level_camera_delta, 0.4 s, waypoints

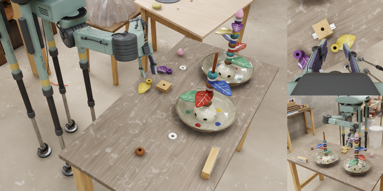R 29 928 1211, 25 87 -44, -88 1 -48, 48. Base. Camera 998, 0 67 74, 100 0 0

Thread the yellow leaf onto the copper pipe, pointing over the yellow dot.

R501540501500500500500 B500500500
